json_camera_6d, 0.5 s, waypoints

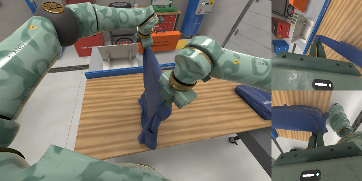R 112 48 410, -11 57 82, 49 74 -45, 5. L 43 -265 616, 2 2 100, 35 94 -2, 4. Base. Head 14 49. Camera 1610, 0 -66 -75
{"right": {"position": [0.112, 0.048, 0.410], "rotation": [0.862, -0.355, 0.361, 0.494, 0.744, -0.449], "gripper": 0.005}, "left": {"position": [0.043, -0.265, 0.616], "rotation": [0.936, -0.351, -0.013, 0.351, 0.936, -0.021], "gripper": 0.004}, "base": [0.000, 0.000, 0.000], "head": [0.249, 0.851]}

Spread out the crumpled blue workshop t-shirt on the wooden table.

{"right": {"position": [0.081, 0.052, 0.406], "rotation": [0.862, -0.355, 0.361, 0.495, 0.744, -0.450], "gripper": 0.000}, "left": {"position": [0.013, -0.261, 0.612], "rotation": [0.936, -0.351, -0.016, 0.351, 0.936, -0.015], "gripper": 0.002}, "base": [0.013, -0.026, 0.000], "head": [0.249, 0.850]}
